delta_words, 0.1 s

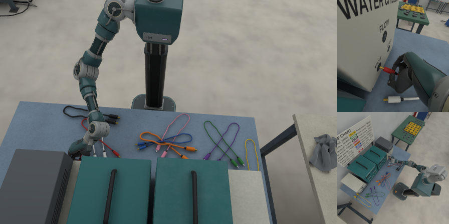R -344 1069 301, -2 88 -48, -100 0 5, 3, tips 18 34 107, 19 57 108, 6 46 62, -10 43 55, -22 42 51. Base. Camera 1108, 7 87 49, 100 -8 0

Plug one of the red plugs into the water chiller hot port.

R up 1 near 4 close 3t501508497i501491495m500500500r500500500l500500500
